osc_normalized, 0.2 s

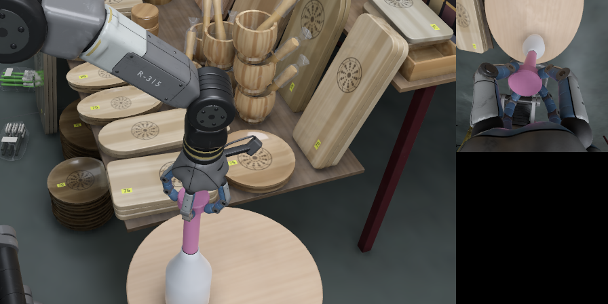R 456 -79 353, -1 8 -100, -67 -74 -5, 42, tips 0 -35 122, 21 0 121, 0 21 121, -35 0 122. Camera 212 -669 1081, 32 65 -69, 92 -37 8

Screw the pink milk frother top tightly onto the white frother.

[0.018, -0.009, 0.112, 0.002, -0.017, 0.033, 0.57, 0.000, 0.000, 0.000, 0.000, 0.000, 0.000, 0.000, 0.000, 0.000, 0.000, 0.000, 0.000]
